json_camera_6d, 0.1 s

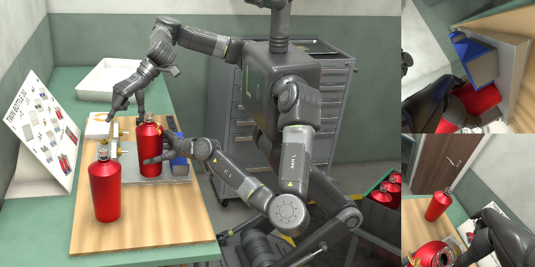R -226 -47 1210, -21 92 33, -73 8 -68, 72, tips 15 -12 123, 15 106 124, 6 44 74, -9 40 66, -21 39 60. L -169 66 1292, -96 26 5, 7 44 -90, 69, tips 18 -4 125, 21 -90 128, 5 -86 126, -13 -90 121, -29 -97 106. Base. Camera 762, 5 -89 -46
{"right": {"position": [-0.226, -0.047, 1.210], "rotation": [0.656, 0.379, -0.653, -0.726, 0.081, -0.683], "gripper": 0.072, "thumb": [0.015, -0.012, 0.123], "index": [0.015, 0.106, 0.124], "middle": [0.006, 0.044, 0.074], "ring": [-0.009, 0.040, 0.066], "little": [-0.021, 0.039, 0.060]}, "left": {"position": [-0.169, 0.066, 1.292], "rotation": [0.255, 0.860, 0.442, 0.073, 0.439, -0.895], "gripper": 0.069, "thumb": [0.018, -0.004, 0.125], "index": [0.021, -0.090, 0.128], "middle": [0.005, -0.086, 0.126], "ring": [-0.013, -0.090, 0.121], "little": [-0.029, -0.097, 0.106]}, "base": [0.000, 0.000, 0.000]}

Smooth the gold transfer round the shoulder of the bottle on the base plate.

{"right": {"position": [-0.226, -0.045, 1.212], "rotation": [0.656, 0.379, -0.653, -0.726, 0.081, -0.683], "gripper": 0.072, "thumb": [0.015, -0.013, 0.123], "index": [0.015, 0.106, 0.124], "middle": [0.006, 0.044, 0.074], "ring": [-0.009, 0.041, 0.066], "little": [-0.021, 0.039, 0.060]}, "left": {"position": [-0.168, 0.067, 1.293], "rotation": [0.260, 0.857, 0.444, 0.073, 0.441, -0.894], "gripper": 0.054, "thumb": [0.017, -0.053, 0.116], "index": [0.020, -0.067, 0.128], "middle": [0.005, -0.065, 0.120], "ring": [-0.013, -0.090, 0.121], "little": [-0.027, -0.094, 0.108]}, "base": [0.000, 0.000, 0.000]}
